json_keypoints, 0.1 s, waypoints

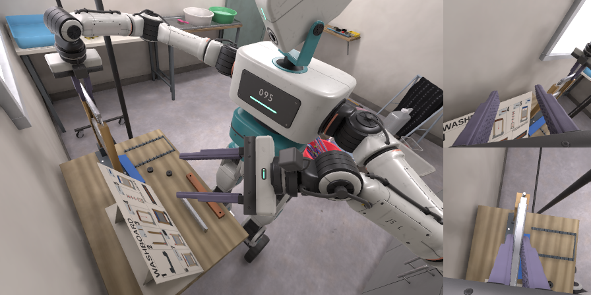R 486 -488 379, -2 -30 -95, -100 9 0, 13. L 479 67 499, 52 -77 -38, -56 -64 52, 62. Base. Camera 632 261 832, -55 -44 -71, -71 69 13
{"right": {"points": [489.0, -452.5, 493.3, 502.7, -489.8, 378.8, 469.5, -486.9, 378.8]}, "left": {"points": [416.4, 158.9, 544.2, 456.2, 40.8, 520.6, 502.1, 93.3, 477.7]}, "base": [0.0, 0.0, 0.000]}

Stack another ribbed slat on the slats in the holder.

{"right": {"points": [489.2, -451.5, 487.0, 496.2, -489.1, 372.8, 476.0, -487.4, 372.8]}, "left": {"points": [416.4, 157.8, 544.1, 456.6, 39.9, 520.6, 502.4, 92.5, 477.7]}, "base": [-0.5, 0.0, 0.000]}
